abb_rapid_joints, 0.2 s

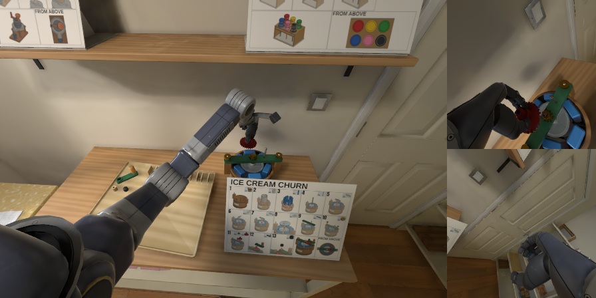R joints 100 75 -53 140 55 -94 36, 353 -400 1278, 26 -33 -91, 89 -29 36, 41, tips 15 19 125, 21 75 126, 4 74 125, -12 74 122, -27 77 110. L joints 5 62 -37 63 22 -82 21, 668 71 1132, -1 0 -100, -99 12 1, 19, tips 15 -28 124, 23 -60 126, 6 -63 125, -10 -42 56, -22 -42 51. Torso joints 732. Base. Camera 113 21 1597, 69 20 -69, 28 -96 0
T_ROB_R: MoveAbsJ [100.3,74.6,-52.6,140.0,55.0,-93.9,36.4], vmax, fine, tool0;
T_ROB_R: g_MoveTo 40.6;
T_ROB_R: Set_thumb [15.0,18.9,124.7];
T_ROB_R: Set_index [20.6,74.7,125.8];
T_ROB_R: Set_middle [4.3,74.2,125.5];
T_ROB_R: Set_ring [-12.5,74.4,121.8];
T_ROB_R: Set_little [-27.4,76.5,109.6];
T_ROB_L: MoveAbsJ [5.5,62.4,-36.6,63.5,22.0,-81.6,21.5], vmax, fine, tool0;
T_ROB_L: g_MoveTo 18.8;
T_ROB_L: Set_thumb [15.1,-27.6,123.5];
T_ROB_L: Set_index [23.3,-60.0,125.5];
T_ROB_L: Set_middle [5.9,-62.8,124.8];
T_ROB_L: Set_ring [-10.0,-42.1,56.2];
T_ROB_L: Set_little [-21.6,-41.6,51.2];
Set_torso [731.7];
Set_base [0.0,0.0,0.0];

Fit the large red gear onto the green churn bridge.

T_ROB_R: MoveAbsJ [100.3,74.7,-52.5,140.0,55.1,-94.0,36.4], vmax, fine, tool0;
T_ROB_R: g_MoveTo 40.9;
T_ROB_R: Set_thumb [15.1,18.2,124.5];
T_ROB_R: Set_index [20.2,74.4,125.8];
T_ROB_R: Set_middle [4.3,74.1,125.5];
T_ROB_R: Set_ring [-12.5,74.6,121.9];
T_ROB_R: Set_little [-27.5,76.7,109.6];
T_ROB_L: MoveAbsJ [-0.3,68.0,-35.8,52.2,24.6,-76.0,17.8], vmax, fine, tool0;
T_ROB_L: g_MoveTo 4.4;
T_ROB_L: Set_thumb [15.6,-42.6,119.0];
T_ROB_L: Set_index [22.7,-52.5,122.4];
T_ROB_L: Set_middle [6.3,-55.0,121.7];
T_ROB_L: Set_ring [-10.5,-41.6,56.7];
T_ROB_L: Set_little [-21.2,-41.7,51.2];
Set_base [0.0,-0.1,0.0];
